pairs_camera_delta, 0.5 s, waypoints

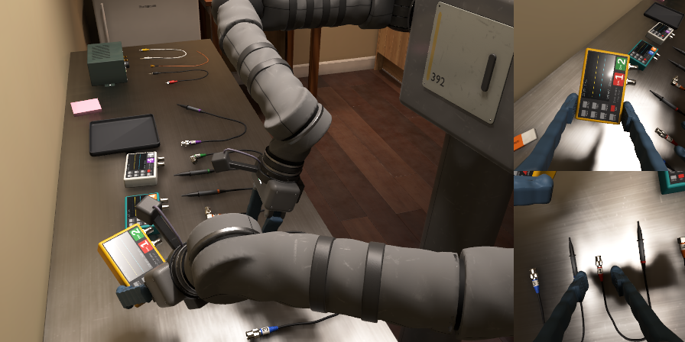R -13 136 842, -29 84 46, -24 -53 81, 38. L -155 163 729, -50 28 82, 72 -38 58, 69. Camera 1490, -1 -83 -55

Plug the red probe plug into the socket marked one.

R: position x=-2 y=+8 z=+5 rotation rx=+1.8 ry=+3.9 rz=-6.0 grip=-15 | L: position x=+0 y=+0 z=+0 rotation rx=+0.1 ry=+0.0 rz=+0.0 grip=-10
